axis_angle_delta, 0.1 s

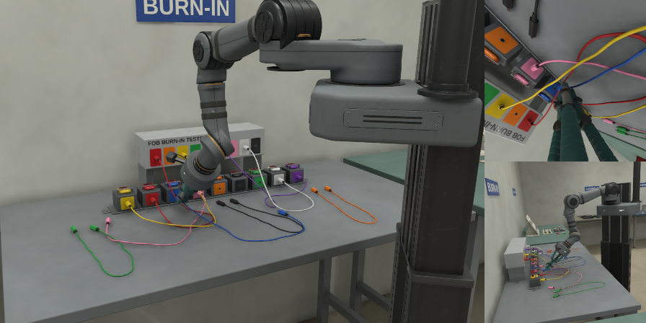R 554 -314 42, 51 -51 -69, -48 50 -72, 8. Base. Camera 113 973 526, 19 -95 -26, -98 -20 0

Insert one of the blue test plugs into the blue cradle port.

position: 0.5 -0.7 0.0; rotation: 0.34 0.07 -0.94 0.8; gripper: 0.0
